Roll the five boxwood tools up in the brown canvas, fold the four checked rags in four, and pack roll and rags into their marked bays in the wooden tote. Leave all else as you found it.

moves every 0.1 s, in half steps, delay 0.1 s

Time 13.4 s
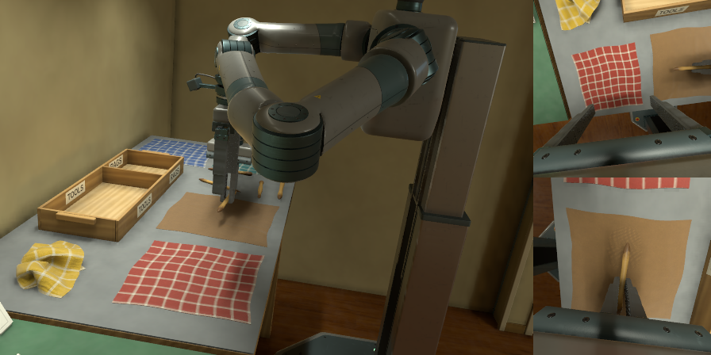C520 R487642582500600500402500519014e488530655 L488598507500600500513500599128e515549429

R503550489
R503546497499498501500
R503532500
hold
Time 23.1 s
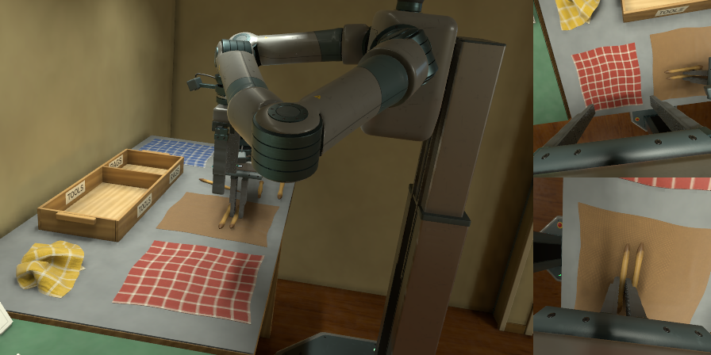C520 R494651579500600499401500513014e489541653 L488598507500600500513500599128e515549429

hold
hold
R501498501501500501510
R501498501501500501505
hold
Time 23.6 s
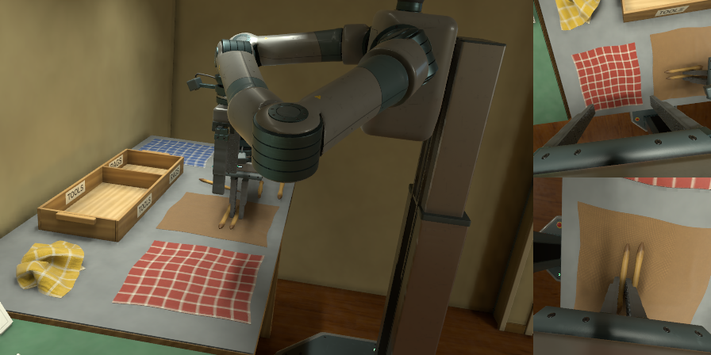C520 R494651580500600499401500514024e489541653 L488598507500600500513500599128e515549429

hold
hold
hold
R501470501
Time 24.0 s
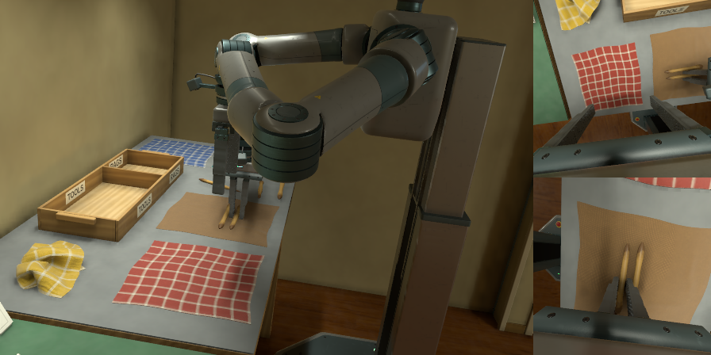C520 R494651580500600500401500513019e489541653 L488598507500600500513500599128e515549429

R503442503500502500500e494456506
R499422513500508500500
R496422524500518500503
R492442537500530500500
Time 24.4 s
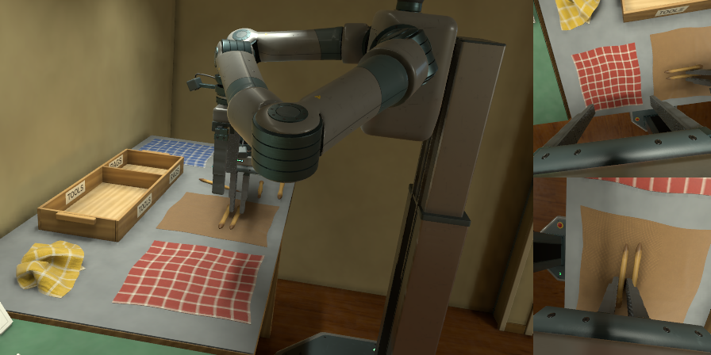C520 R494645580500600500401500515019e488537654 L488598507500600500513500599128e515549429

R490462543499540499500
R489480550499546499500
R486490553500550500500
R486496556500550500500
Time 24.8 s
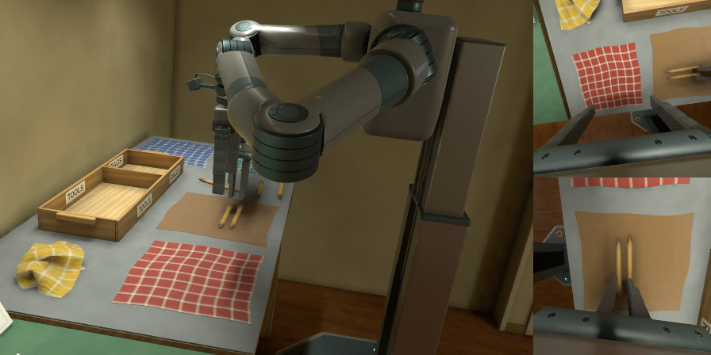C520 R493638584500600500404500529022e490532661 L488598507500600500513500599128e515549429

R486498556500552500503e518500550
R484498557500552500500
R484498557500552500503
R483498558500552500500
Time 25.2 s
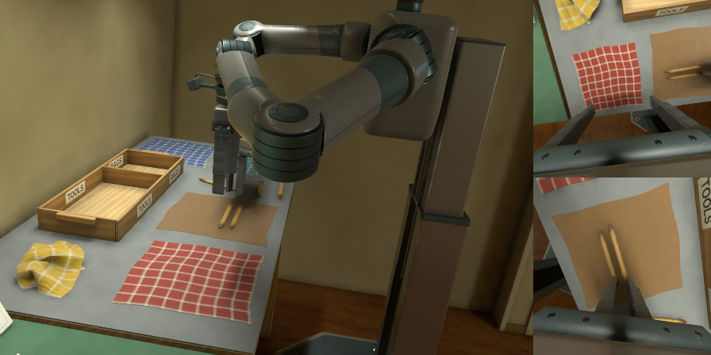C520 R490638593500600500417500556025e492532670 L488598507500600500513500599128e515549429

R484498557500552500500
R484498557500552500500
R486500558500552500500
R486500558500550500500
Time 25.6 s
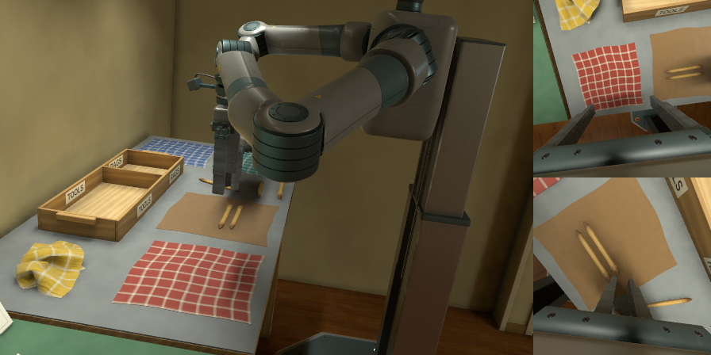C520 R487638602500600500435500576026e496533678 L488598507500600500513500599128e515549429

R486500558500552500503
R483498558500552500500e525498543
R483498558500552500500
R483498558501552501500
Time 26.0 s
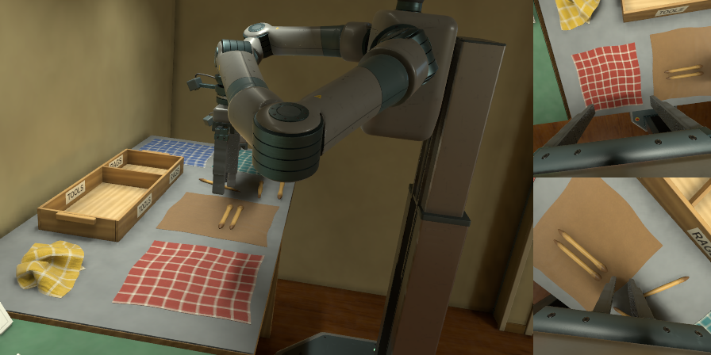C520 R485638610500600500458500591029e501534686 L488598507500600500513500599128e515549429

R484498557501552501503
R484498557500552500500
R484498557500552500500
R484498557500550500500
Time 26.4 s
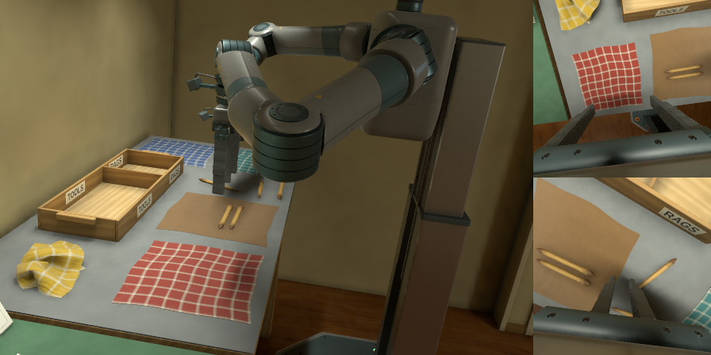C520 R482638618500600500480500598032e505533692 L488598507500600500513500599128e515549429

R486500558500550500500
R484500557500550500500
R486500556500552500503e528498535
R486502553500552500500
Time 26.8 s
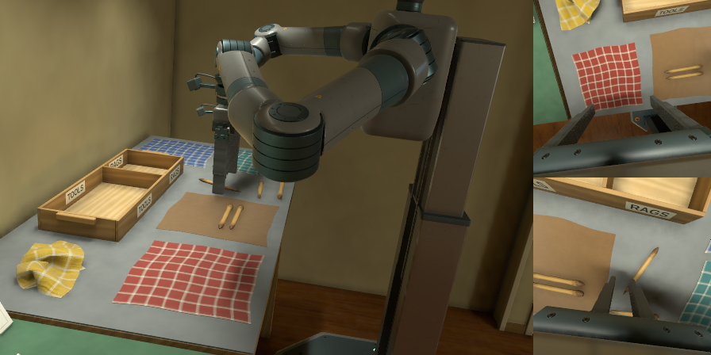C520 R480638627500600500510500599032e509534699 L488598507500600500513500599128e515549429

R487504548500552500500
R487510546500550500500
R488518541501544501500
R491540536501532501500
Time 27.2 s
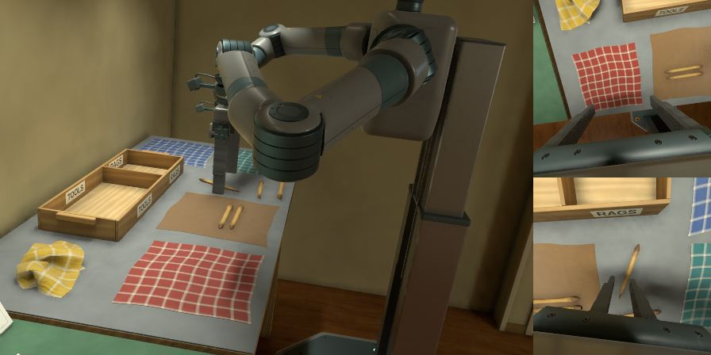C520 R477638635500600500536500593035e513534703 L488598507500600500513500599128e515549429

R494558530
R498570520
R500568511e498536490
R502548504
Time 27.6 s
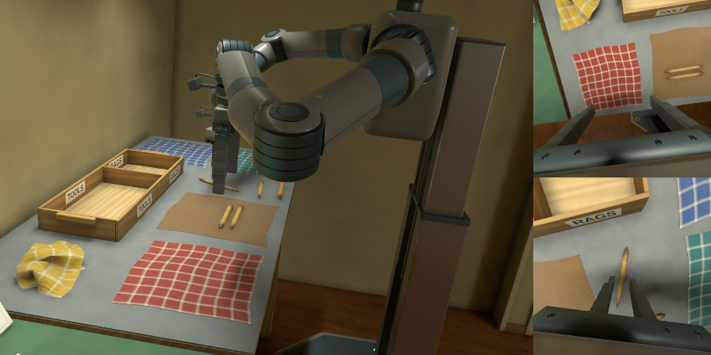C520 R476646640500600500549500587035e515539704 L488598507500600500513500599128e515549429

hold
hold
R503502500
hold
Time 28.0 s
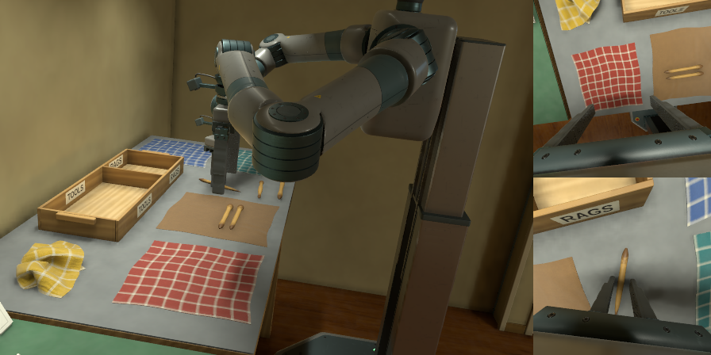C520 R475652640500600500549500587035e515542703 L488598507500600500513500599128e515549429

hold
hold
R501498501500500500466
hold
hold
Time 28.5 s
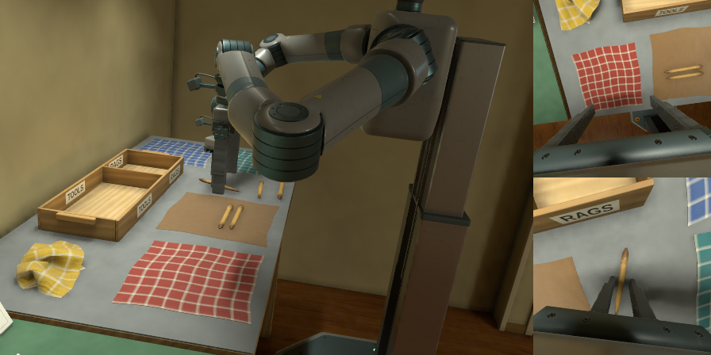C520 R476652640500600500549500587018e515542703 L488598507500600500513500599128e515549429

hold
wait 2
R503470500
R503442497500498500500
R505426486500490500500
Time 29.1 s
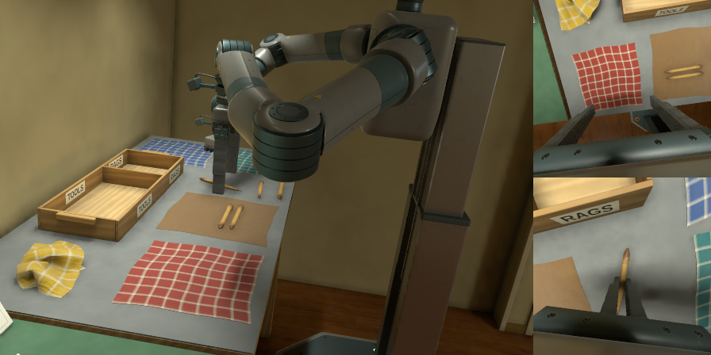C520 R476651640500600500549500587014e515542703 L488598507500600500513500599128e515549429

R509430473500480500500
R513450460499466499500
R513468454499456499500e474478475
R514484450500450500500
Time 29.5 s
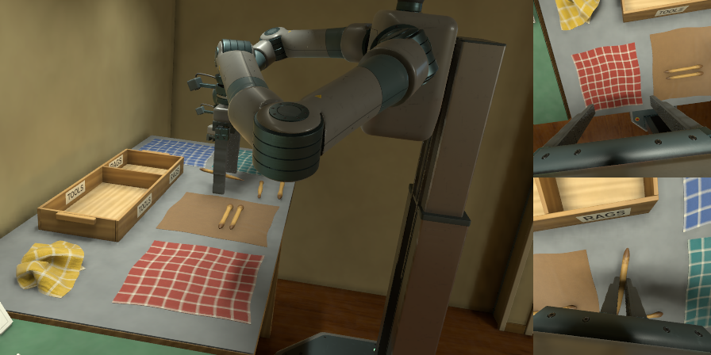C520 R477641636500600500539500592014e514537704 L488598507500600500513500599128e515549429

R514492447500448500500
R516496443500446500500
R516498443500446500500
R518500443500446500500
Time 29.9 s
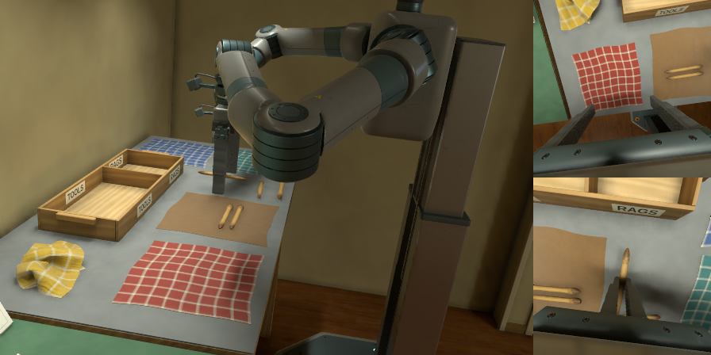C520 R478640628500600500513500599014e510535699 L488598507500600500513500599128e515549429

R517500444500446500500
R518500443500446500500
R518498443500446500500e468498453
R518498443500446500500e468494453
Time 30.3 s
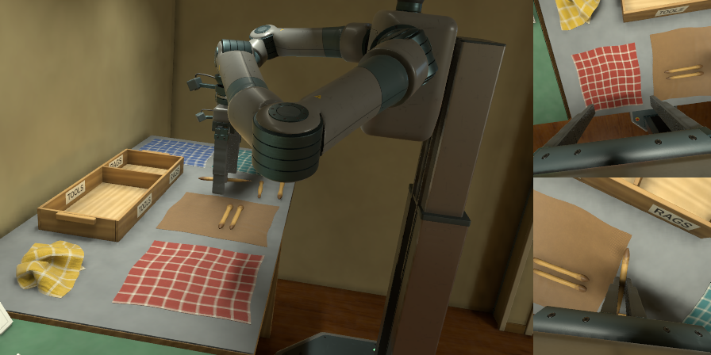C520 R481640620500600500485500599014e505535693 L488598507500600500513500599128e515549429

R516498443500446500500e468494450
R516500443500448500500e469494451
R516500443499448499500
R517500444497448500500
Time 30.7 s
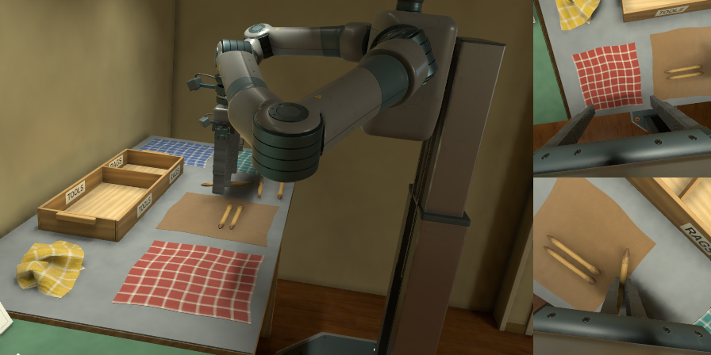C520 R483640611500600501458500591014e500534686 L488598507500600500513500599128e515549429

R517498444499446501500
R518498443499446501500
R517498442500446500500
R517498442500446500500
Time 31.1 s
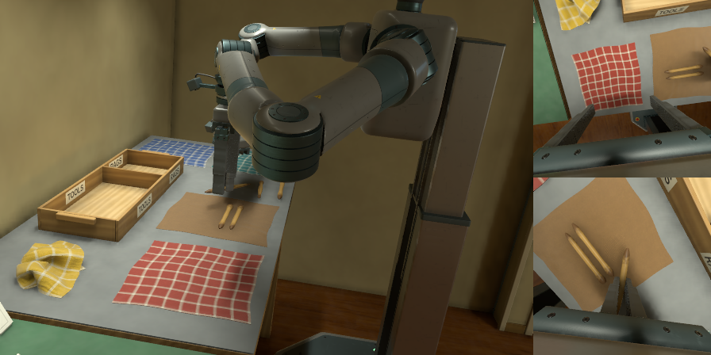C520 R485640603500600500437500578014e497534679 L488598507500600500513500599128e515549429

R516498443500446500500e474496440
R517498444500446500500e476492441
R517500444500446500500e477492443
R517500444500446500500e479494441
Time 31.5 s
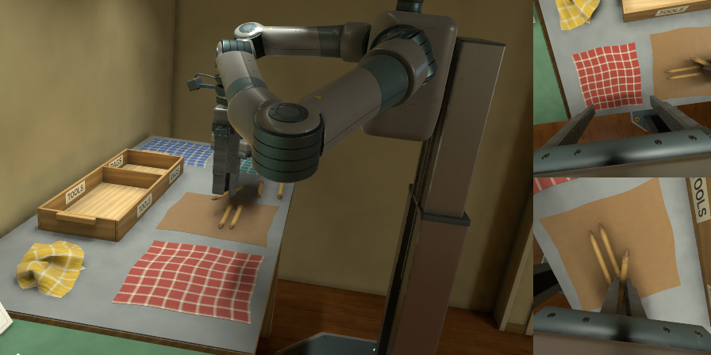C520 R487640593500600500416500554014e493534670 L488598507500600500513500599128e515549429

R517502447500448500500
R516502452500448500500
R514506456500450500500
R512516462499460501500
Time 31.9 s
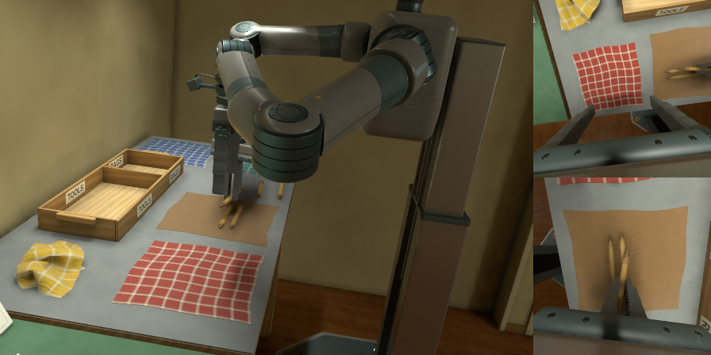C520 R489640585500600500404500529014e490533661 L488598507500600500513500599128e515549429

R512528467499472501500
R508538477
R505540489
R503530497
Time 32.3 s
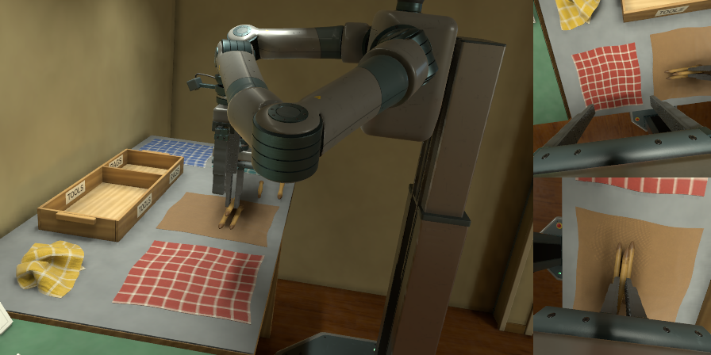C520 R491645580500600500401500515014e488535655 L488598507500600500513500599128e515549429

R503518500
hold
hold
hold
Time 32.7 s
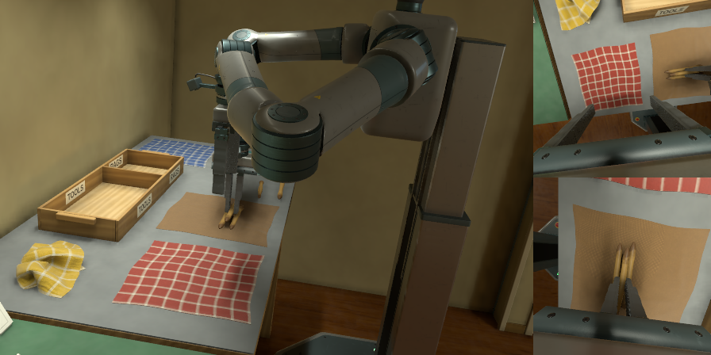C520 R491648580500600500401500514014e488538654 L488598507500600500513500599128e515549429

hold
R501498501500500500510
R501498501500500500505
hold
hold
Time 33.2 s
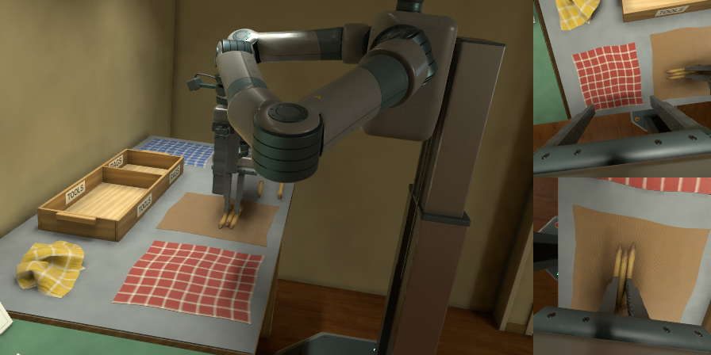C520 R491648580500600500401500514019e489538654 L488598507500600500513500599128e515549429

hold
hold
hold
R503470503
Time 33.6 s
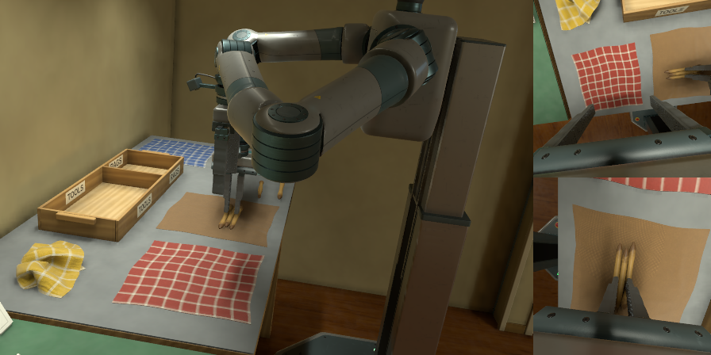C520 R491648580500600500401500514019e488538654 L488598507500600500513500599128e515549429

R506442508500500500503e497458511
R521428533e502442538
R540436565500498500500e512444566
R557458593e522460587
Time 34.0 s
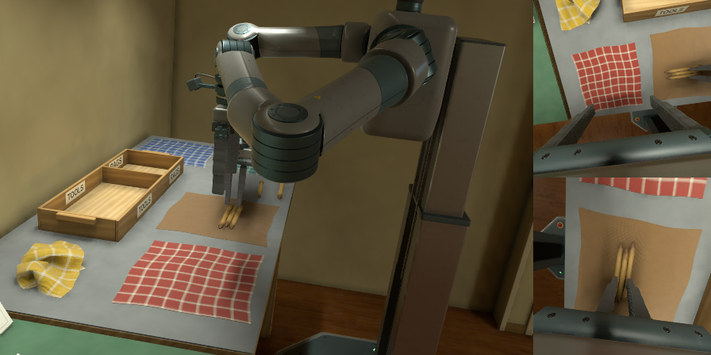C520 R492641582500600500401500514022e488534656 L488598507500600500513500599128e515549429

R568478611500498500504
R574492620
R575498621501498499503
R577500623
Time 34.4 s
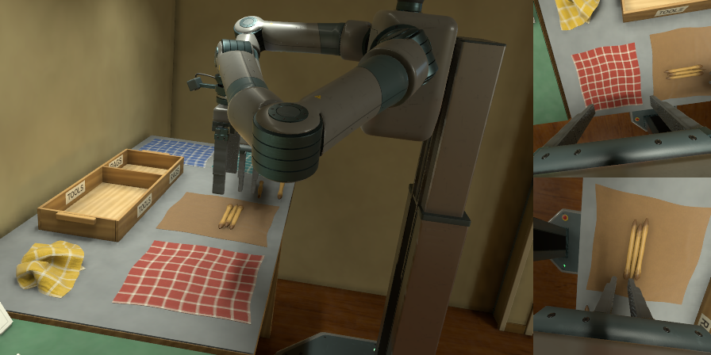C520 R501637598499600500401499513029e492529670 L488598507500600500513500599128e515549429

R577500623501498499500
R575500624500498500500e583518634
R575500624499496499505e601530640
R575500624e622544647
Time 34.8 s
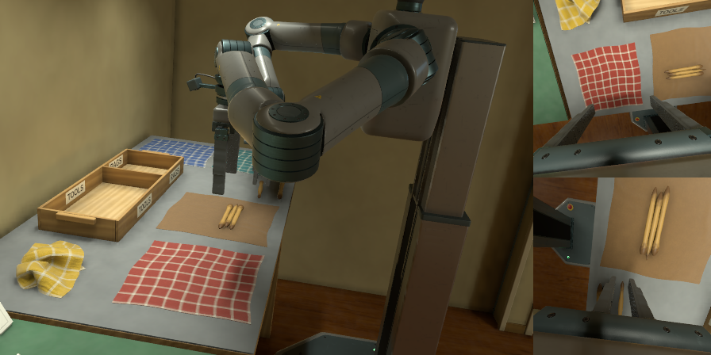C520 R512637616499600500401499512034e501529688 L488598507500600500513500599128e515549429

R577502623e635540642
R574510620e645540632
R568524611501498501500e644542615
R553544586
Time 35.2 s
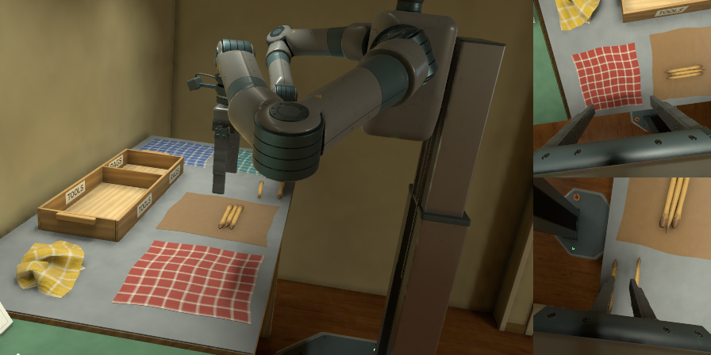C520 R523638634500600499401500511034e521535710 L488598507500600500513500599128e515549429

R537562557503498500503
R521572531
R509568514
R504550504500500500500
